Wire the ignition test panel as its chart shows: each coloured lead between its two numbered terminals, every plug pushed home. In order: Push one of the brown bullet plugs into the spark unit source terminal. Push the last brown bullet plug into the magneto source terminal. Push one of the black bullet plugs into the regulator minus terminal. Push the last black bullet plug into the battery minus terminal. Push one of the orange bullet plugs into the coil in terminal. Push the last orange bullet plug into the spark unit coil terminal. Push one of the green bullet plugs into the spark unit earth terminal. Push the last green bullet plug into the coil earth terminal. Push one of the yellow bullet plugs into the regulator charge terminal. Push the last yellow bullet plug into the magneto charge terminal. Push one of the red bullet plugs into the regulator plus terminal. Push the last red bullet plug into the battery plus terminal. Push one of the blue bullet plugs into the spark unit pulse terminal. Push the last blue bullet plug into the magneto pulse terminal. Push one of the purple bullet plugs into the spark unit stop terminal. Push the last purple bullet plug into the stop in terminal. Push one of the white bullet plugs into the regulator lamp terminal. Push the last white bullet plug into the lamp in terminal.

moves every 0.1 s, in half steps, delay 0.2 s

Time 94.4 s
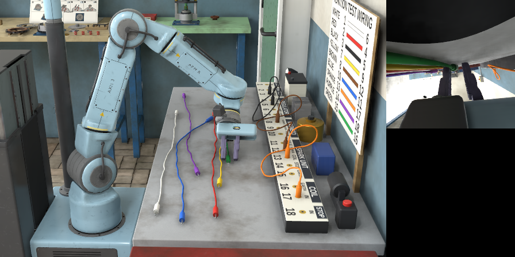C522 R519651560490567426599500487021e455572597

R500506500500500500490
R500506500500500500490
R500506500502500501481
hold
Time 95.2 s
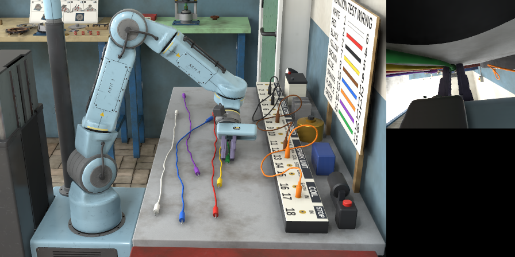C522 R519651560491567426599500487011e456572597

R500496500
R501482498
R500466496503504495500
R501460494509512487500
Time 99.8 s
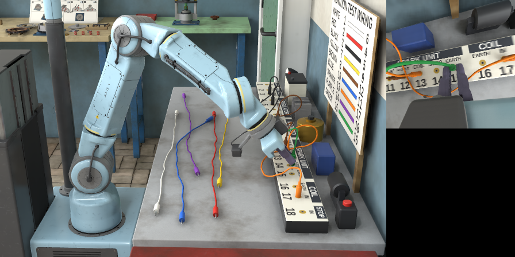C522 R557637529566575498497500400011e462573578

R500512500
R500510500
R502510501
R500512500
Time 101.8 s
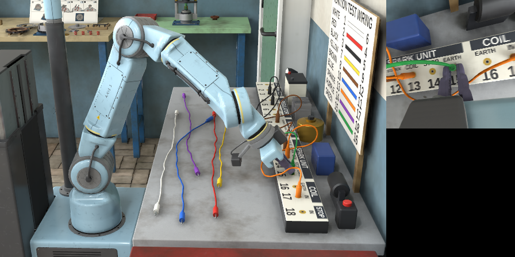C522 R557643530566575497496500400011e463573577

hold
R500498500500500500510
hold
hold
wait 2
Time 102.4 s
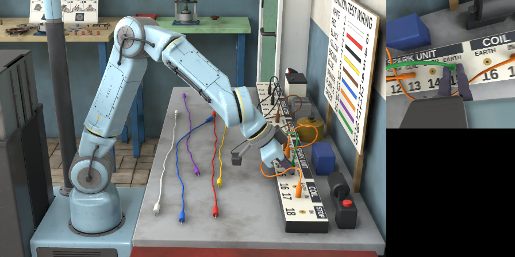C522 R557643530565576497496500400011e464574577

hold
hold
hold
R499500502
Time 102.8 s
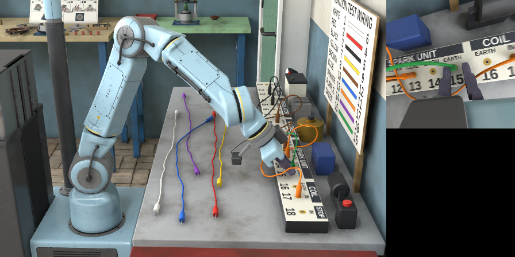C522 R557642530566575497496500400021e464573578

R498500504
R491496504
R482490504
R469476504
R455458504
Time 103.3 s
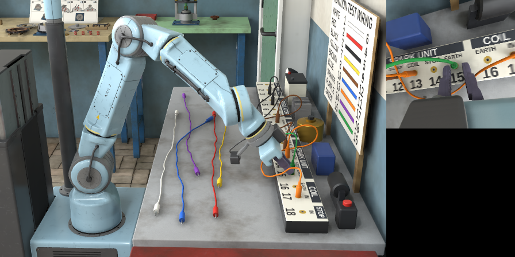C522 R555642530566575497496500400021e462573578

R445440505504502505500
R443426506510510512500
R446426517516516517500
R450432535520518522500
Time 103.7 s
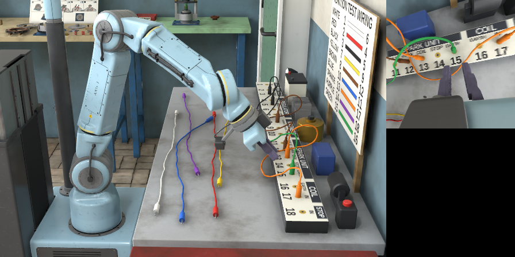C522 R545631531564577498494502400021e451569578

R463448557521520525500
R480466577521520525500
R493482591523520526500
R500494595523520526500
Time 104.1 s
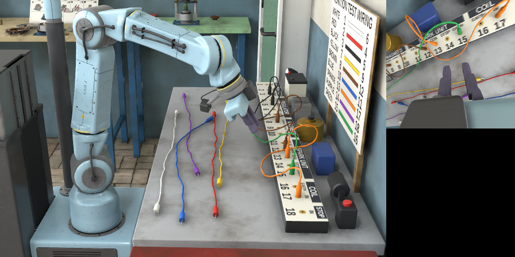C522 R535618540551586501478514403021e439567578

R503500597521520525500
R505500598521520525500
R505500598522520523500
R505502598524520524500
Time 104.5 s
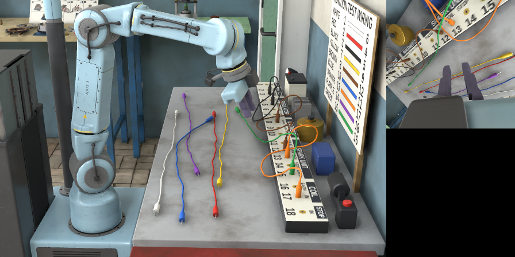C522 R535616561535593509460523411021e439567580

R505502598524520524500
R506502596521520525500
R504500595521520525500
R504500595524520524500
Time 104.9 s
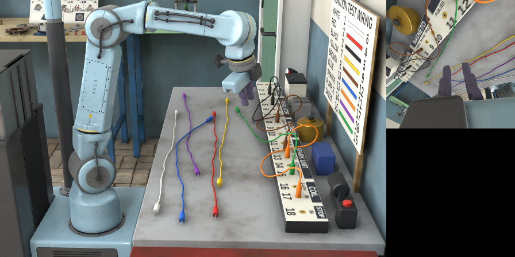C522 R536616582520596520443528423021e444568584

R504502595522520523500e531510532
R504502595522520523500
R504500595522520523500
R504500590522520523500
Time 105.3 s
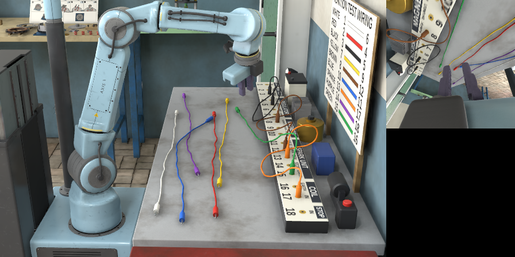C522 R536616603507594533426527438021e451570590

R503502592522520523500
R502502594522520523500
R503508592522520523500
R504520588522520523500
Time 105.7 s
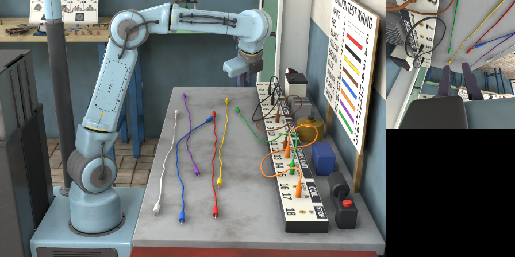C522 R537616624497588548413521455021e456572596

R503542576523520521500
R502564560523520521500
R501578537522518523500e523514526
R501580516519516519500
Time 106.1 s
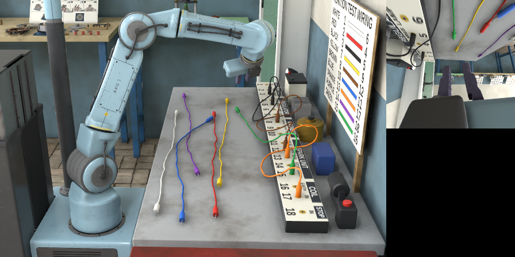C522 R537623642491578562405511472021e461575602

R501570503515514515500
R501548498509508509500
R499530497503504504500
R498514499
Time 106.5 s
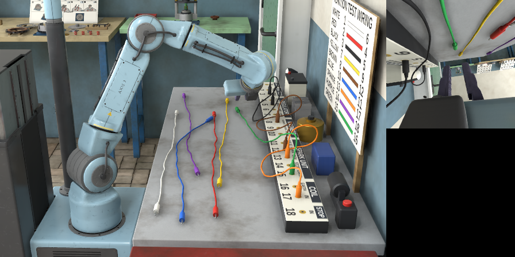C522 R538639645488568573401501483021e466578606

hold
hold
hold
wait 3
R501500498
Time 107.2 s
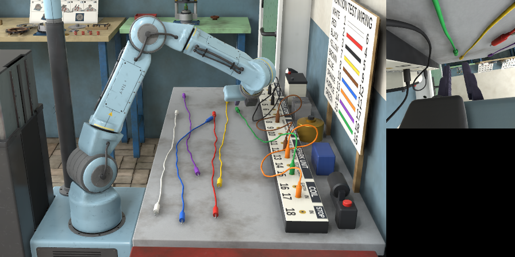C522 R538641645489567573401500484021e467578607

hold
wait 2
R497508514
R491516529500502500500
R488524539
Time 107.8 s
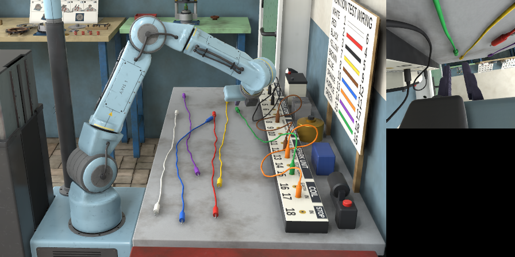C522 R538641645489567573401500484021e467578607

R490526540500504500500
R493530530
R495528518
R499522506
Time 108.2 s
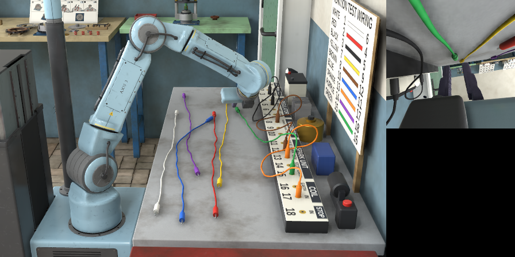C522 R536646653490567573401500486021e466579610

R498512504
R500506500
R500506500
hold
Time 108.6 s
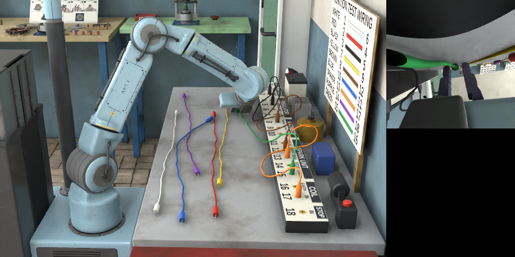C522 R535651655490567573401500487021e467580612

hold
R500506500500500500480
hold
hold
hold
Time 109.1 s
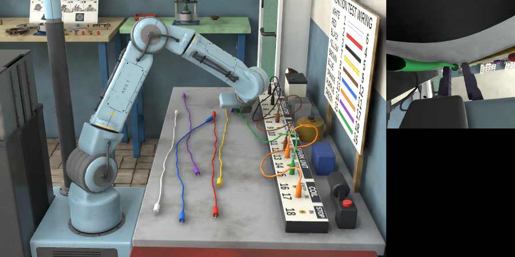C522 R535651655490567574401500487020e467580612

hold
hold
R502498501
R503482499498500499500
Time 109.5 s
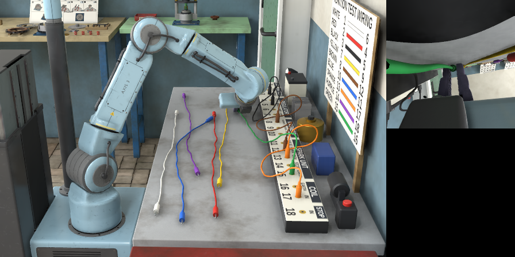C522 R535651655490567574401500487011e467580612

R500458496496496495500
R501434489491492491500
R500416482487488486500
R499406477484484483500
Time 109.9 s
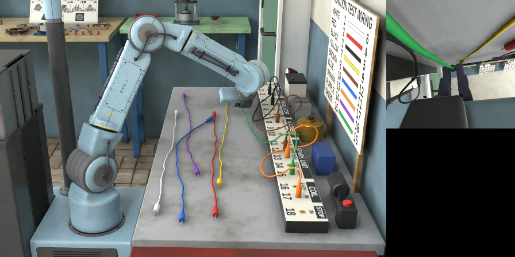C522 R535644654490569572401502485010e466579611

R497408462482482479500
R497420442480482478500
R496442421480482478500
R494462404479480480500
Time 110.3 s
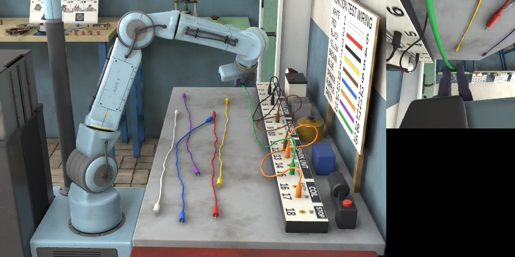C522 R535625647493579561405513472010e459574605

R493480397481480481500e476488469
R492490392480480478500e473488470
R491494393479480480500
R492494392479480480500
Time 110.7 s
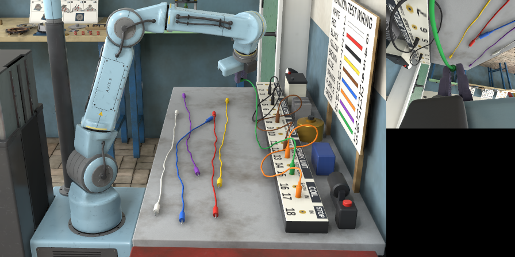C522 R533617626498587549413523456010e454571597

R492494392479480480500
R492494392480482478500
R492494392478482477500
R492494392478480477500
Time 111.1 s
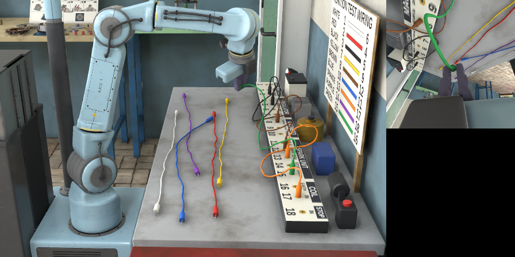C522 R532615602507593535425528440010e447569590

R492494392479480480500
R492494392479482480500
R491494393480482478500
R489494392480480478500
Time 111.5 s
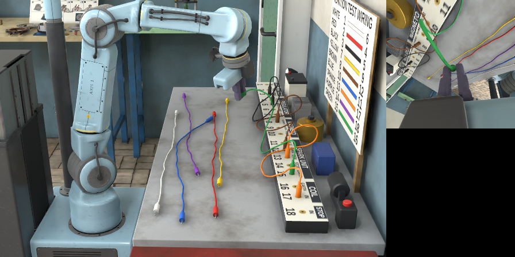C522 R530614578519596522440529425010e441567583

R491494393480480478500
R492494392480482478500
R493494393479482480500
R495494393479482480500
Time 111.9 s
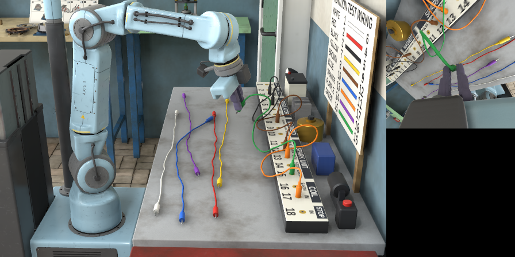C522 R528612555532594512457526413010e436567579

R501496394480482478500
R513500394480482478500
R532508401480482478500
R552522419480482478500e580516499
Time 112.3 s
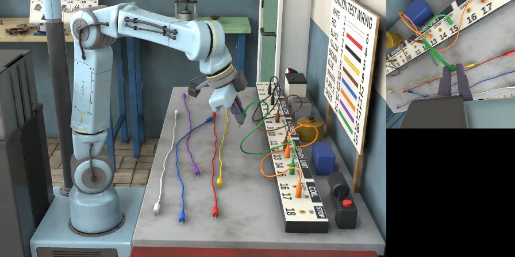C522 R528612531546589504474517405010e437567577

R570540440480482478500
R581554466480482478500
R581562484483486480500
R575564494490492488500
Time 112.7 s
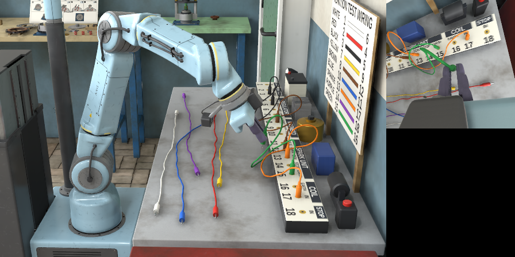C522 R540618515559581499490505401010e453570576

R559560499
R539550503501500498500
R523538503501500498500
R511524501
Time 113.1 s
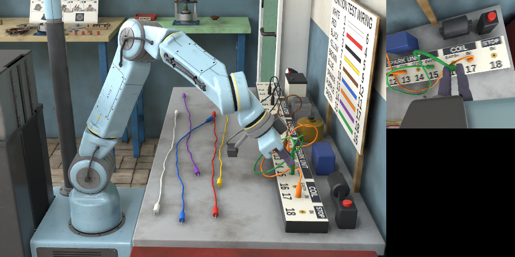C522 R554631513565576497496499400010e466575574

R504512502
R501506503
hold
hold
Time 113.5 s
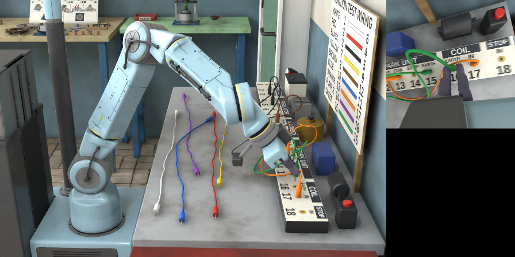C522 R556635513566576497496500400010e470577573

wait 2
R502508501
R503514504
R503514504
R501510503
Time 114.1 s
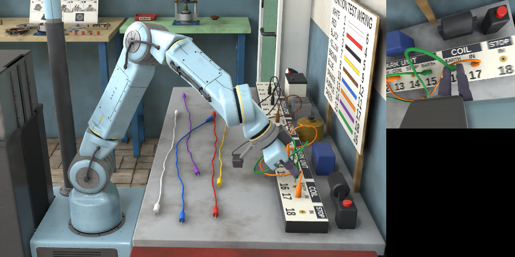C522 R557637514565576497496500400010e470577573

R500510500
R500510500
R500512500
R500514500
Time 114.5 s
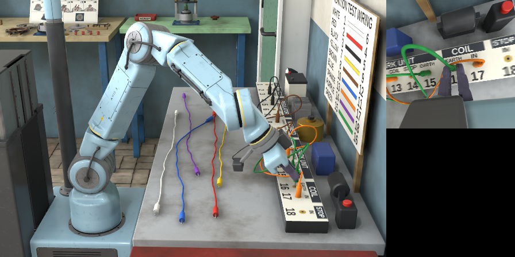C522 R557639514566575497496500400010e471577573

hold
hold
hold
hold
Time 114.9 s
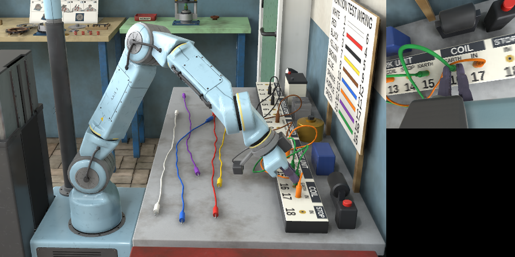C522 R557640514566575497496500400010e471577573

R499508502
R502514501
R502520501e512506502
R502524501e512506502
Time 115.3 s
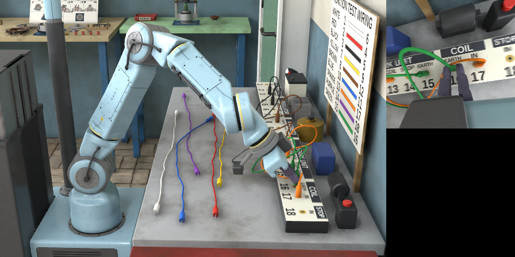C522 R557640514566575497496499400010e471577573

R502524501e511506501
R502518501
hold
hold
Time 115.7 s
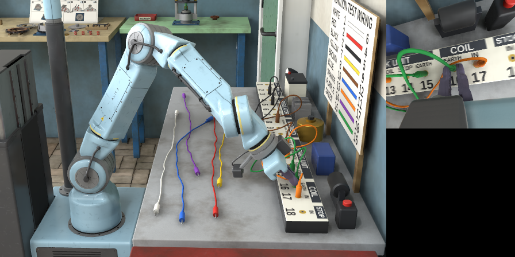C522 R557642514567574497496499400010e472577573

R502510501
R502504501
R502500501
R502498501
hold
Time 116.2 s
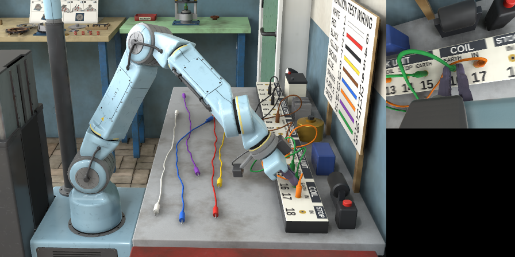C522 R557642514566575497496500400010e472578573

hold
R502498501500500500510
hold
hold
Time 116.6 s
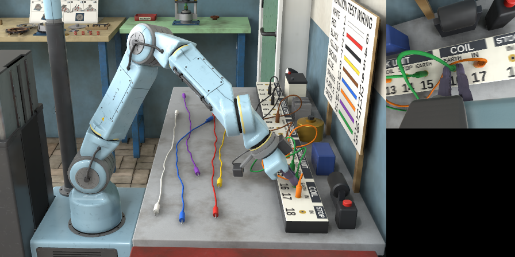C522 R557642514565576497496500400010e472578573

R498500499
R497500501
R497500505
R492496507
